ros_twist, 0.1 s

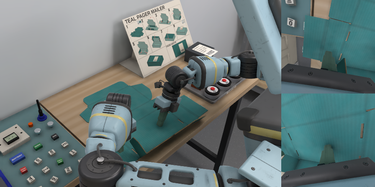R 524 3 15, 3 35 -94, -2 -94 -35, 0. L 523 223 42, 2 0 -100, -9 -100 -1, 0. Base. Camera 0 658 824, 55 -56 -62, -71 -70 1

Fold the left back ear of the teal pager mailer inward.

right_twist: {linear: {x: 0.000, y: 0.000, z: 0.000}, angular: {x: 0.00, y: 0.00, z: 0.00}}
right_gripper: {position: 0.000}
left_twist: {linear: {x: 0.195, y: 0.082, z: -0.014}, angular: {x: 0.00, y: 0.00, z: 0.00}}
left_gripper: {position: 0.000}
cmd_vel: {linear: {x: 0.000, y: 0.000}, angular: {z: 0.00}}
